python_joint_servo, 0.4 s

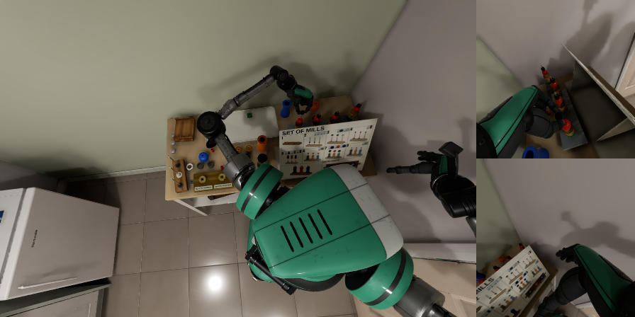R joints 23 133 38 129 130 -65 99, 328 -108 439, 16 52 -84, 87 -47 -13, 96, tips 15 -12 123, 21 106 124, 4 106 125, -13 107 122, -28 104 102. L joints 96 76 -81 100 120 -70 -16, 465 270 215, -22 -22 -95, -72 69 1, 5, tips 15 -34 125, 15 -63 125, 7 -44 66, -10 -42 59, -21 -40 54. Torso joints 273. Base. Camera -104 110 1070, 24 28 -93, 59 -80 -9
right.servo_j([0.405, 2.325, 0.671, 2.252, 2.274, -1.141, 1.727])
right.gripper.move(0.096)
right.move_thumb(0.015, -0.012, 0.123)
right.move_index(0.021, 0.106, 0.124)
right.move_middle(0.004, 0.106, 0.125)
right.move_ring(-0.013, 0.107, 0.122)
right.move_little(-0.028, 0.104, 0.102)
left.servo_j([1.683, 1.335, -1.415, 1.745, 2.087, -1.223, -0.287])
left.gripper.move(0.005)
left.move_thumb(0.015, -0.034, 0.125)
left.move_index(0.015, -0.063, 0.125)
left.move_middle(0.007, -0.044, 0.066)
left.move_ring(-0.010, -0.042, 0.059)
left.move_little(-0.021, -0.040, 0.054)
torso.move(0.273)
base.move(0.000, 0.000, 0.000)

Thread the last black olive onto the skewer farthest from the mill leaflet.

right.servo_j([0.406, 2.325, 0.670, 2.252, 2.274, -1.141, 1.728])
left.servo_j([1.658, 1.345, -1.421, 1.762, 2.087, -1.188, -0.299])
left.gripper.move(0.000)
left.move_thumb(0.016, -0.042, 0.123)
left.move_index(0.016, -0.055, 0.123)
left.move_middle(0.007, -0.044, 0.065)
left.move_ring(-0.010, -0.042, 0.058)
left.move_little(-0.022, -0.041, 0.053)
